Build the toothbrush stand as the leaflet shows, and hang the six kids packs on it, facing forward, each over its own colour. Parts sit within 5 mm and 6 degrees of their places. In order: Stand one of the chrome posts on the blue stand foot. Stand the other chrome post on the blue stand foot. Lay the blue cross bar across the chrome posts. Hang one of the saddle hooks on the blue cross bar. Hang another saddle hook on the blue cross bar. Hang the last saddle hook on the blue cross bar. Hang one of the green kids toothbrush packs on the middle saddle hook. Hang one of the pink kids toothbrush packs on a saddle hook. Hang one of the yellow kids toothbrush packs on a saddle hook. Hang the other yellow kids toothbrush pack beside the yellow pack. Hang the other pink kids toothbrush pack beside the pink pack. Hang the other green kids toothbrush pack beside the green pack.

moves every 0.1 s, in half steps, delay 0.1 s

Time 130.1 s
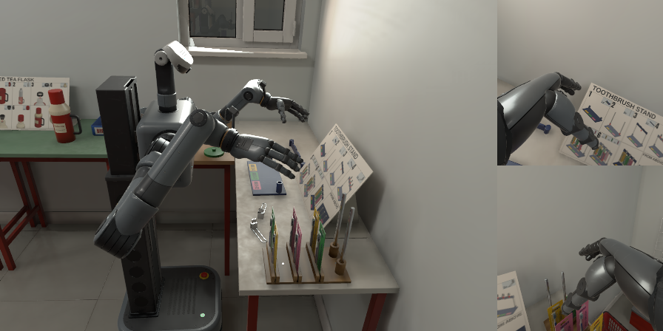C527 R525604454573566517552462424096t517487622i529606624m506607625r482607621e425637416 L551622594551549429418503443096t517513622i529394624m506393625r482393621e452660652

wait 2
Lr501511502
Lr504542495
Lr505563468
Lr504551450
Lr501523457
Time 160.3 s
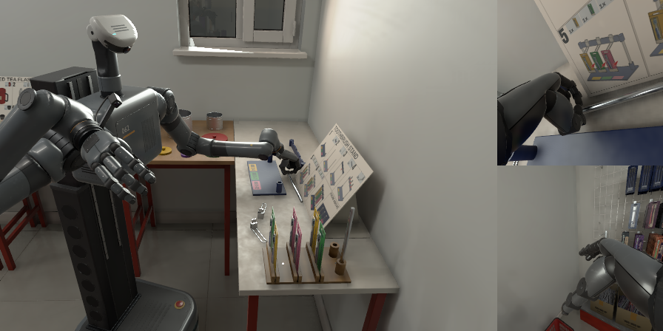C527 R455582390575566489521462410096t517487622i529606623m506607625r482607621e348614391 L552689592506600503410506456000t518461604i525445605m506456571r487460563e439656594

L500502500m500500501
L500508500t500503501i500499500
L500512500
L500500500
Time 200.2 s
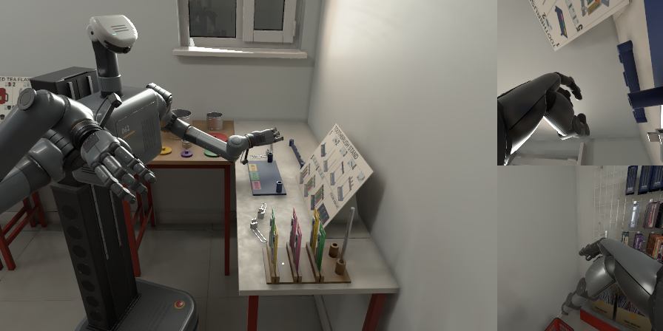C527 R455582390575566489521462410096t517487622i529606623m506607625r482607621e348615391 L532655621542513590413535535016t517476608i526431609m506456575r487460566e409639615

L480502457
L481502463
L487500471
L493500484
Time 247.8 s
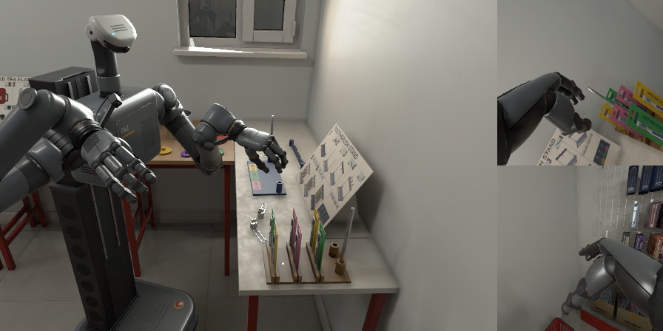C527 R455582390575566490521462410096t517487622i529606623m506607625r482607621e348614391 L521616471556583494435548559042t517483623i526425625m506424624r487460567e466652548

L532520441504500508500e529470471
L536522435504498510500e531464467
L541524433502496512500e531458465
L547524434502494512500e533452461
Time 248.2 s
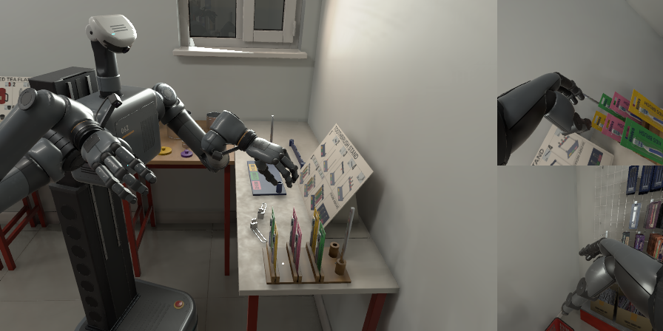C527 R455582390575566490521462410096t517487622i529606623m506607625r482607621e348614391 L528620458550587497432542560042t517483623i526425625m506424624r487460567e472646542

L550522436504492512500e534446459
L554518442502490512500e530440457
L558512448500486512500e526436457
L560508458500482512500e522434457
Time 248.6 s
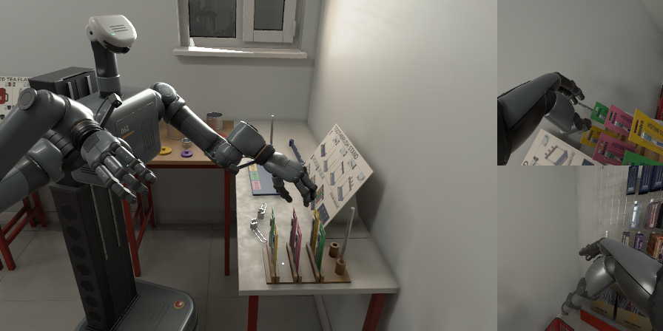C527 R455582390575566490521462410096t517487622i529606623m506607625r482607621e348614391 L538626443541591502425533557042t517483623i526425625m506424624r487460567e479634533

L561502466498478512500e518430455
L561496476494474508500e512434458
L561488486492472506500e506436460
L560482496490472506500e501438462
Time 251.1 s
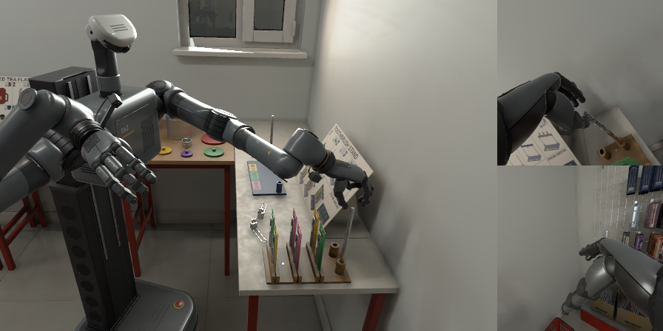C527 R455582390575566490521462410096t517487622i529606623m506607625r482607621e348614391 L573627441527596501404527496028t517476623i525433625m506432624r487460567e481602511

L500552502t500496500i499506500m500505500
L500542502t500496500i499506500m500505500
L500532500t500496500i499506500m500505500
L500516500t500496500i499506500m500505500
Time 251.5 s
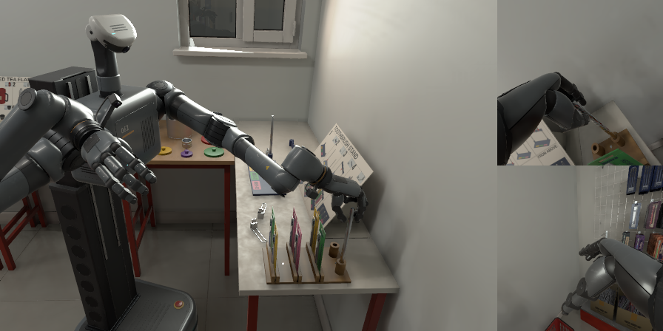C527 R455582390575566490521462410096t517487622i529606623m506607625r482607621e348614391 L573638441527596501404527496017t517472624i525440625m506438625r487460567e480607512

L500504500t500495500i499506500m500505500
Lt500495500i499506499m500505500
Lt500495500m500505500
L500500500t500496499m500502499r500500499
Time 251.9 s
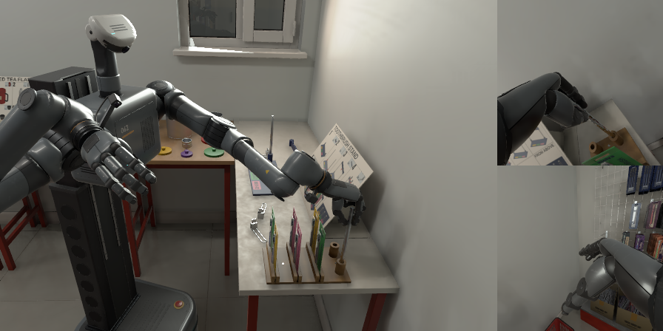C527 R455582390575566490521462410096t517487622i529606623m506607625r482607621e348614391 L573640441527596501404527496006t517467624i524446625m506444625r487460567e480608511

Lt501487496i499507498m500505497r500500497
Lt503479492i499511496m500509495
Lt503477491i499512495m500511494r500500497
Lt503477491i499512495m500513493r500500497
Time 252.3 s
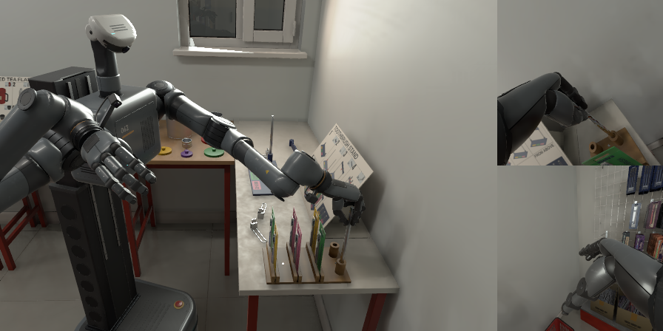C527 R455582390575566490521462410096t517487622i529606623m506607625r482607621e348614391 L573640441527596501404527496002t517465623i524449625m506444625r487460565e480608511

Lr500500497
L500494500i499510496r500500497
L500468500r500500497
L500438500
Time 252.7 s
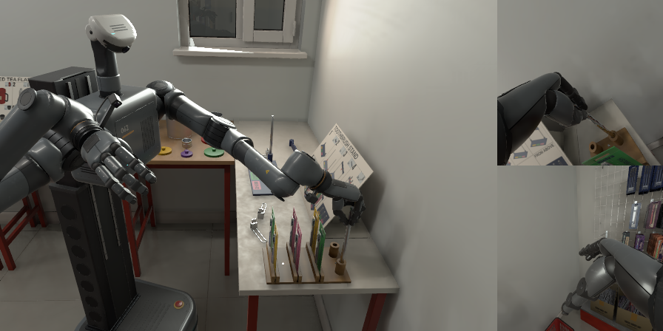C527 R455582390575566490521462410096t517487622i529606623m506607625r482607621e348614391 L573640441527596501404527496000t516464623i524451624m506444625r487460561e480608511

L498420504r500499497
L494420510
L487436530
L478458555i499508496r500499499e541528578
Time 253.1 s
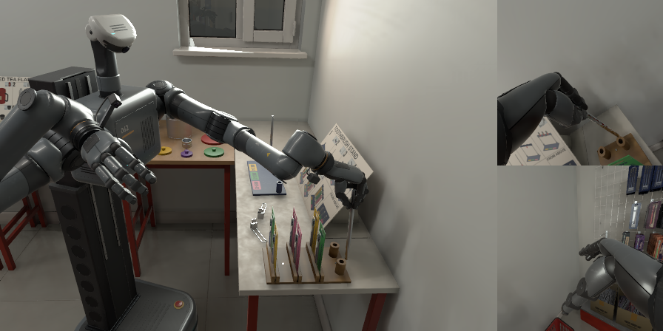C527 R455582390575566490521462410096t517487622i529606623m506607625r482607621e348614391 L573625442527596501404527496000t516464623i524451624m506445625r487459558e482602513

L469478581500498502500e540546598
L460492599e530556601
L456496604500498504500e516558601
L454498604502498504500e506550592
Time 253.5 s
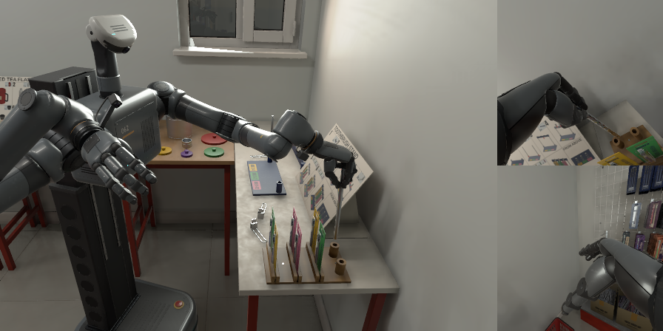C527 R455582390575566490521462410096t517487622i529606623m506607625r482607621e348614391 L566618458527596501404527495000t517464623i524451624m506444625r487458557e490612532

L454498602502496504500e499544588
L454498602
L454496602
L454498602502498504500
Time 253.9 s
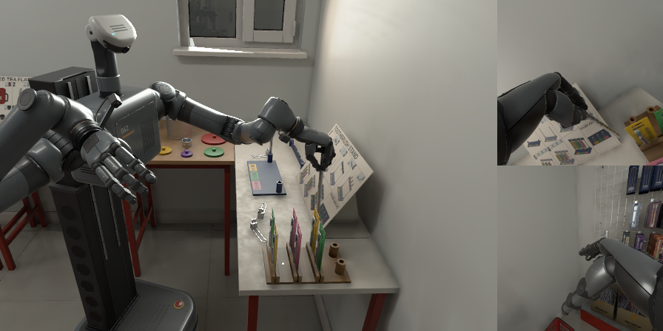C527 R455582390575566490521462410096t517487622i529606623m506607625r482607621e348614391 L557617481526597501404526494000t517464623i524451624m506444625r487458557e490622552

L456498604
L460496605
L466496607502498502500i499507497m500514492r500499500e469520581
L472498607e465516581
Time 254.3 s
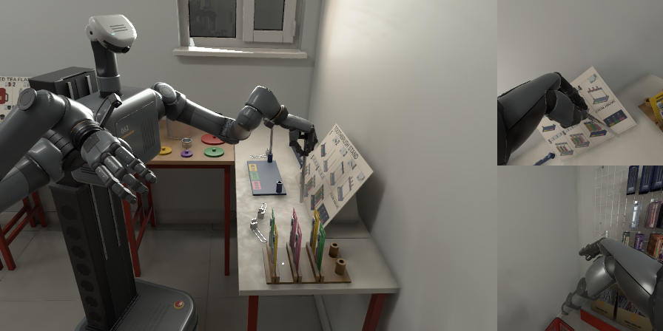C527 R455582390575566490521462410096t517487622i529606623m506607625r482607621e348614391 L547616503525597501404525493000t517464623i524451624m506444625r487458557e484629569

L480498609500498502500e459516577
L484498611
L490498608
L494502604502500502500
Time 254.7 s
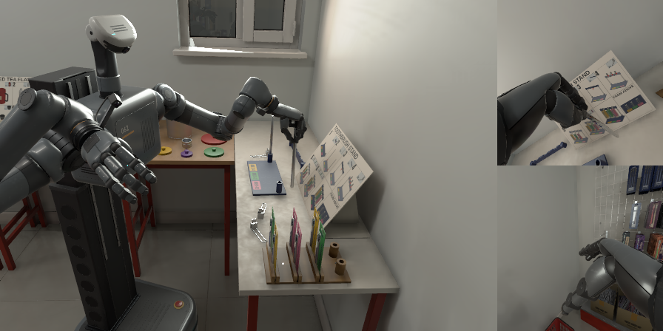C527 R455582390575566490521462410096t517487622i529606623m506607625r482607621e348614391 L543615527525597501403525492000t517464623i524451624m506445624r486457557e475633587

L501512588
L505522572
L508526546
L507520526
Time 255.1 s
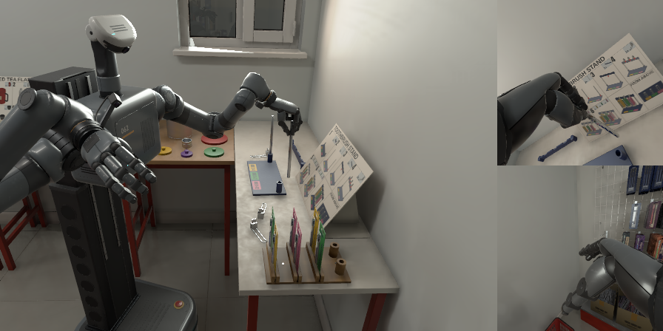C527 R455582390575566490521462410096t517487622i529606623m506607625r482607621e348614391 L542618547524597502403524492000t517464623i524451624m506445624r486457557e464637597

L504510510
hold
hold
hold
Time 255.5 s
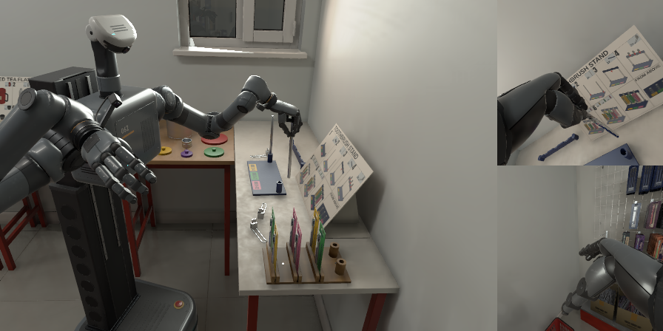C527 R455582390575566490521462410096t517487622i529606623m506607625r482607621e348614391 L543621550524597502403524492000t517464623i524451624m506445624r486457557e461638599

L482510505500500504500
L468518511502500506500
L470524509502500506500
L482528505502500504500
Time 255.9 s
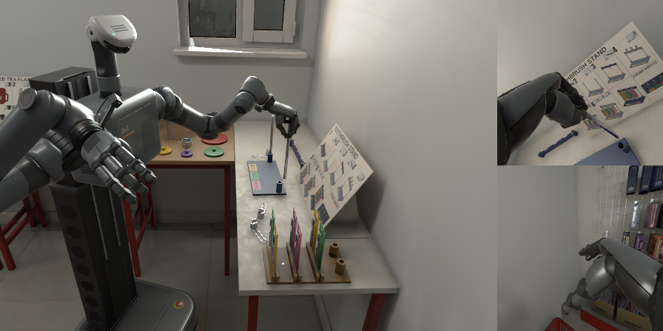C527 R455582390575566490521462410096t517487622i529606623m506607625r482607621e348614391 L540623551522598503403522492000t517464623i524451624m506445624r486457557e459639600

L492530502
L498528500
L500516500i500506498m500515492
hold
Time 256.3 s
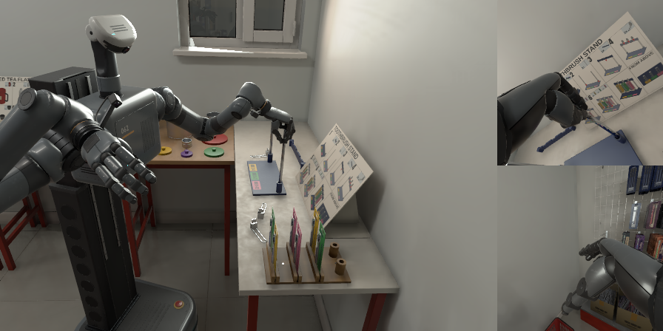C527 R455582390575566490521462410096t517487622i529606623m506607625r482607621e348614391 L537629552520598503402520492000t517464623i524451624m506445624r486457557e454642601

hold
L500522500
L500544500
L500546500
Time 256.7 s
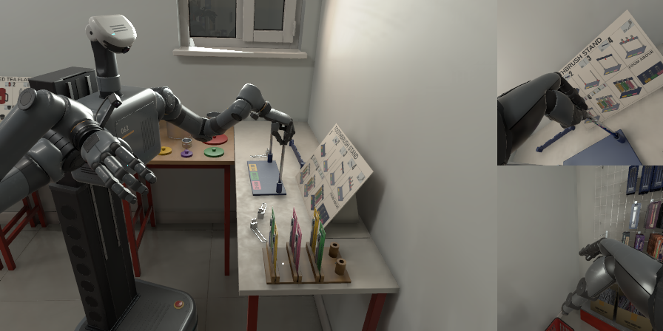C527 R455582390575566490521462410096t517487622i529606623m506607625r482607621e348614391 L537631552520598504402520492000t517464623i524451624m506445624r486457557e453643601

L500534500e480504507
L500522500
L500512500
L502506500
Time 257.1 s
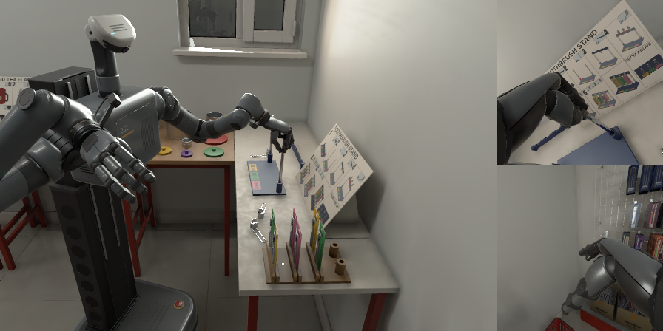C527 R455582390575566490521462410096t517487622i529606623m506607625r482607621e348614391 L537639552520598504402521492000t517464623i524451624m506445624r486457557e448644603

hold
Lt502483494i500505498m500511494
Lt501494498i500502499m500504498
L502502500t500501500i500499500m500499500
Lt500501500i500498500m500499500
Lt500501500i500497500m500499500
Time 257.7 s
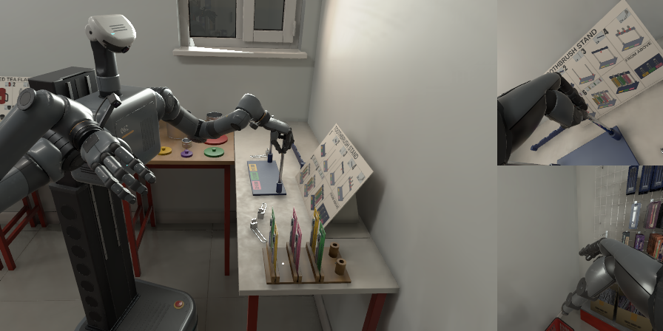C527 R455582390575566490521462410096t517487622i529606623m506607625r482607621e348614391 L537639552520598503402520492002t516465623i524451624m506444625r486457557e448644603

Lt500502500i500497500m500498500
Lt500505500i501491501m500495500r500501501
Lt500511500i502483501m500489500r500501505
Lt500511500i501484501m500490500r500501505
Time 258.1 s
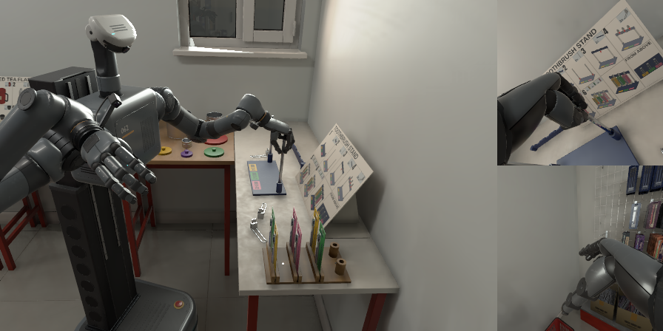C527 R455582390575566490521462410096t517487622i529606623m506607625r482607621e348614391 L537639552520598503402520492009t516469623i524446624m506441625r486457557e448644603

Lt500505500i501490500r500501505
Lt501500500r500501505
Lt500498500r500501504
L500494500r500501503
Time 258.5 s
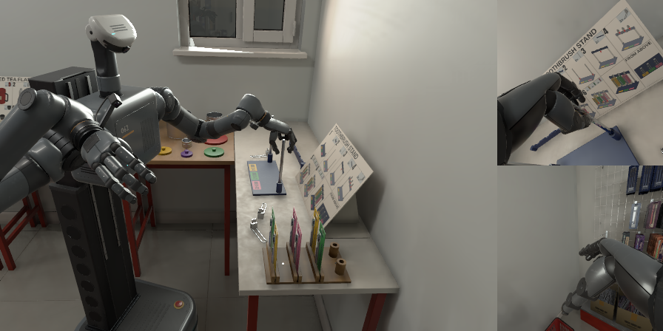C527 R455582390575566490521462410096t517487622i529606623m506607625r482607621e348614391 L537639552520598503402520492030t517477623i526431625m506431625r487459563e448644603

L500468500t500499500
L500440500
L500426502
L500424506
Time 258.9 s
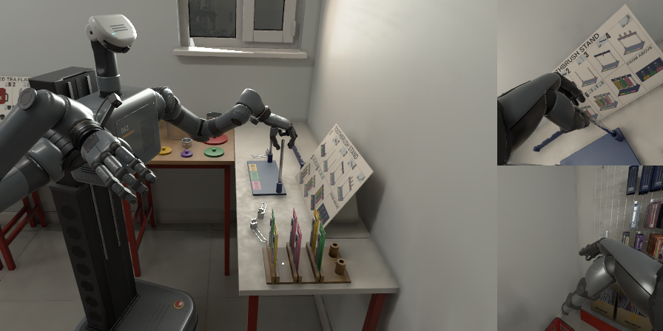C527 R455582390575566490521462410096t517487622i529606623m506607625r482607621e348614391 L537633552520598503402520492029t517476623i526431625m506431625r487460566e452642602

L501434528496500498500
L502452554492502494500
L503468582490502492500
L506482600488502490500
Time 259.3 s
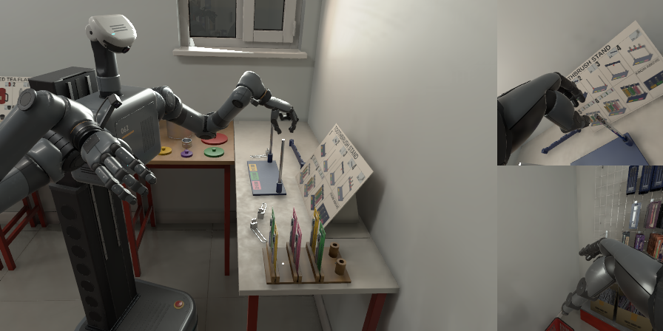C527 R455582390575566490521462410096t517487622i529606623m506607625r482607621e348614391 L538619558522597501403522492029t517476623i526431625m506431625r487460566e456639602

L512494607486502489500
L518504609488502492500
L524514605488502494500
L530524599490502496500
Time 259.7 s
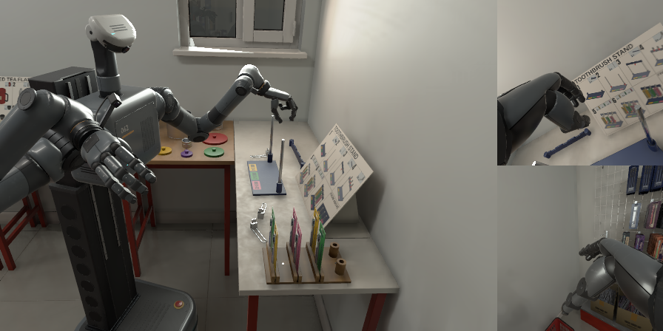C527 R455582390575566490521462410096t517487622i529606623m506607625r482607621e348614391 L540617581529595491404528491029t517476623i526431625m506431625r487460566e446644604

L536536595492502498500
L541542592492502500500
L543544590492502500500
L543542590494500502500
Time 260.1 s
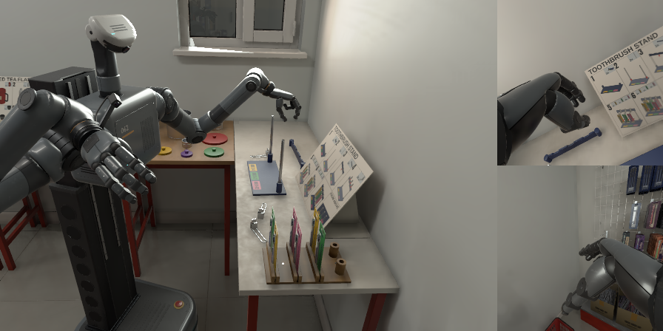C527 R455582390575566490521462410096t517487622i529606623m506607625r482607621e348614391 L548624602530594484405529491029t517476623i526431625m506431625r487460566e444645604

L543542590496500504500
L543542592498500504500
L543540592498500504500
L541542590498498506500
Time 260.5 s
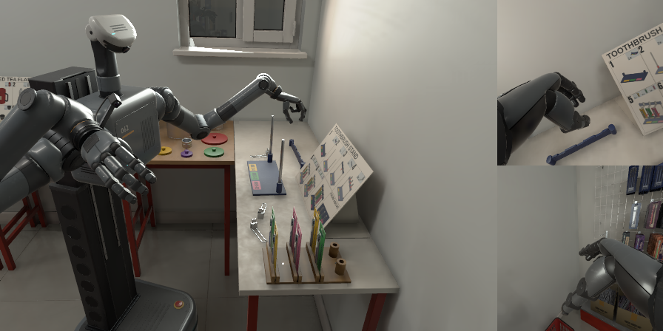C527 R455582390575566490521462410096t517487622i529606623m506607625r482607621e348614391 L557634622528594479404526491029t517476623i526431625m506431625r487460566e448640606

L537550583500498506500
L531562573500500506500
L522576549
L513588529502498502500
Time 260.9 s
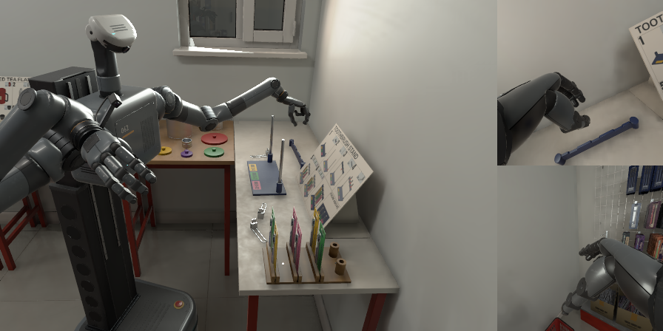C527 R455582390575566490521462410096t517487622i529606623m506607625r482607621e348614391 L565645640523595477403521491029t517476623i526431625m506431625r487460566e457631608

L505592514
L502586504
L500568498
L500546498
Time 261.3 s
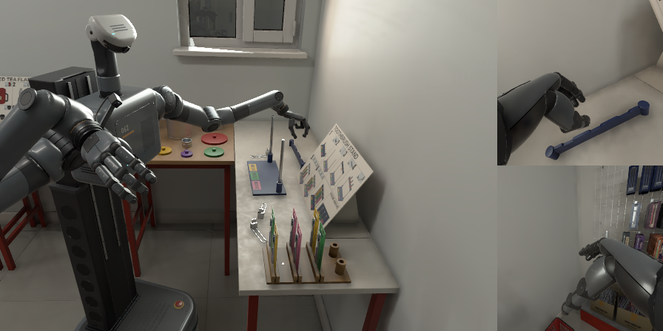C527 R455582390575566490521462410096t517487622i529606623m506607625r482607621e348614391 L567665644522595478403520490029t517476623i526431625m506431625r487460566e460632605

L500524500
hold
hold
hold
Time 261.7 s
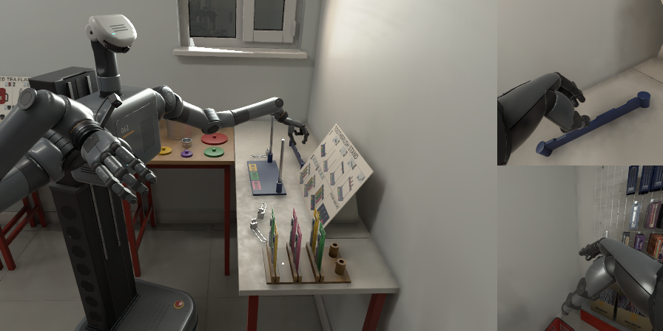C527 R455582390575566490521462410096t517487622i529606623m506607625r482607621e348614391 L567671644522595478403521490029t517476623i526431625m506431625r487460566e460633604

hold
L496520498t500497500i500503500m500503500
L492542498500500498500t500495500i499505500m500506500
L494552498i499505500
L498548500t500496500i499506500m500506500
